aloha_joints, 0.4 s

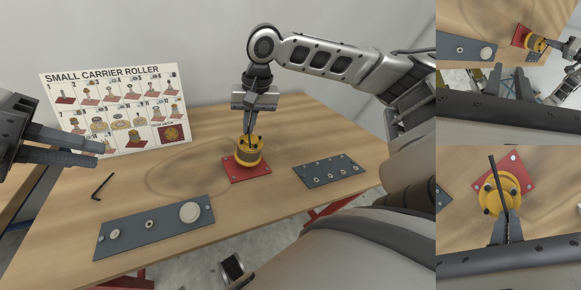R joints 96 65 -83 117 98 -100 -95, 378 -270 156, 0 0 -100, 53 85 0, 4. L joints 98 60 -80 123 122 -61 -118, 353 78 240, 1 -71 -71, 0 -71 71, 23. Torso joints 364. Base. Camera 113 -37 421, 64 -32 -70, -45 -89 0
[1.715, 1.051, -1.403, 2.150, 2.137, -1.064, -2.061, 0.20, 1.671, 1.139, -1.456, 2.050, 1.703, -1.737, -1.665, 0.04, 0.364, 0.000, 0.000, 0.000]

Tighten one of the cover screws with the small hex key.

[1.714, 1.051, -1.405, 2.151, 2.135, -1.062, -2.062, 0.20, 1.699, 1.116, -1.498, 2.025, 1.705, -1.718, -0.760, 0.00, 0.365, 0.000, 0.000, 0.000]
